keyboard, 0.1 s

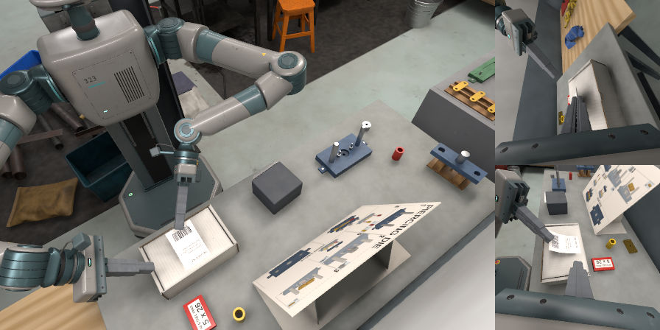R -284 752 223, 61 77 21, 33 0 -95, 0. L -229 783 348, -11 50 -86, -34 79 51, 0. Base. Camera 905, -4 82 57, 100 5 0

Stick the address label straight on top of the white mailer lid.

R> d20 f9 w10 L> f4 x1
